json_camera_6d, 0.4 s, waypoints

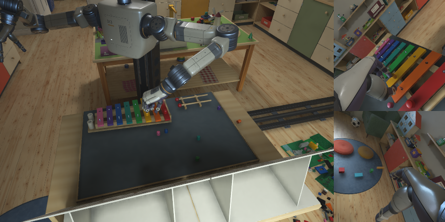R -736 -270 1012, 0 75 66, -48 58 -66, 96, tips 15 -12 123, 21 106 124, 4 106 125, -13 107 122, -28 104 102. L -68 -3 947, -6 75 66, 100 6 3, 13, tips 15 -27 124, 16 -66 125, 6 -44 74, -10 -40 66, -21 -39 59. Base. Camera 720, 0 -75 -66
{"right": {"position": [-0.736, -0.270, 1.012], "rotation": [0.880, 0.314, -0.358, -0.476, 0.583, -0.659], "gripper": 0.096, "thumb": [0.015, -0.012, 0.123], "index": [0.021, 0.106, 0.124], "middle": [0.004, 0.106, 0.125], "ring": [-0.013, 0.107, 0.122], "little": [-0.028, 0.104, 0.102]}, "left": {"position": [-0.068, -0.003, 0.947], "rotation": [0.017, -0.656, 0.755, 0.998, 0.060, 0.030], "gripper": 0.013, "thumb": [0.015, -0.027, 0.124], "index": [0.016, -0.066, 0.125], "middle": [0.006, -0.044, 0.074], "ring": [-0.010, -0.040, 0.066], "little": [-0.021, -0.039, 0.059]}, "base": [0.000, 0.000, 0.000]}

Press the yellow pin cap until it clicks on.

{"right": {"position": [-0.735, -0.269, 1.011], "rotation": [0.879, 0.315, -0.357, -0.476, 0.583, -0.658], "gripper": 0.096, "thumb": [0.015, -0.012, 0.123], "index": [0.021, 0.106, 0.124], "middle": [0.004, 0.106, 0.125], "ring": [-0.013, 0.107, 0.122], "little": [-0.028, 0.104, 0.102]}, "left": {"position": [-0.067, 0.009, 0.957], "rotation": [0.018, -0.660, 0.751, 0.998, 0.053, 0.023], "gripper": 0.014, "thumb": [0.016, -0.027, 0.124], "index": [0.015, -0.067, 0.125], "middle": [0.006, -0.044, 0.074], "ring": [-0.010, -0.040, 0.065], "little": [-0.021, -0.039, 0.059]}, "base": [0.000, 0.000, 0.000]}
